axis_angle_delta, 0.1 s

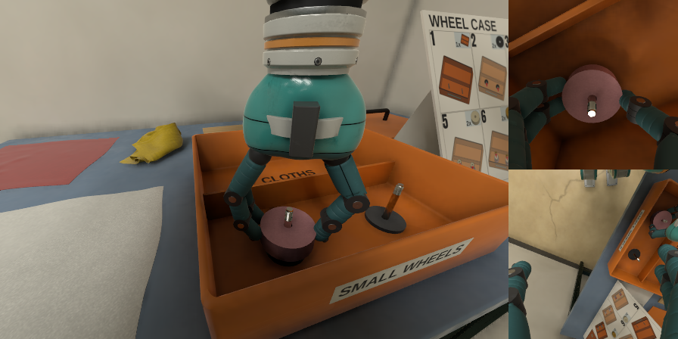R 293 -83 343, 0 0 -100, 0 100 0, 126, tips 0 -75 146, 12 74 147, -12 74 147. L 302 141 44, 1 0 -100, 57 -82 1, 51, tips 0 34 145, 12 -35 146, -12 -35 146. Base. Head 45 30. Camera 172 64 197, 61 61 -50, 71 -71 0

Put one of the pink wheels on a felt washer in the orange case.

right position: 0.0 0.0 0.0
left position: 0.0 0.0 -0.6; gripper: 3.6; thumb: 0.0 -1.6 -0.3; index: 0.0 1.3 -0.2; middle: 0.0 1.3 -0.2
base: 0.0 0.0 0.0
